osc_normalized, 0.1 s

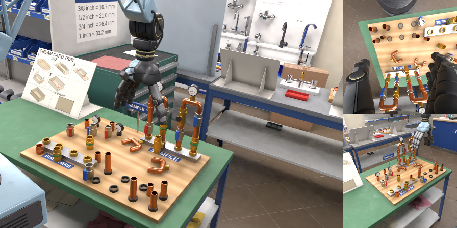R 634 74 292, 0 0 -100, 0 100 0, 152, tips 0 -92 176, 30 90 178, 0 90 178, -30 90 178. Base. Camera -47 -555 718, 73 54 -42, 63 -77 9

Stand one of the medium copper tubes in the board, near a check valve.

[0.000, 0.000, 0.000, 0.000, 0.000, 0.000, -1.00, 0.000, 0.000, 0.000, 0.000, 0.000, 0.000, 0.000, 0.000, 0.000, 0.000, 0.000, 0.000, 0.042, -0.001, -0.058]
